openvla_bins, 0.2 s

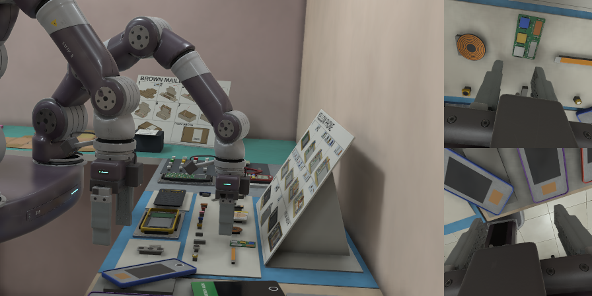R -185 135 1008, -5 98 19, -18 18 -97, 94. L 10 173 1314, -5 98 18, -8 18 -98, 41. Base. Camera 455, 5 -98 -19

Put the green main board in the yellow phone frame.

128 128 128 128 128 128 255 141 128 125 128 126 128 111 128 128 128
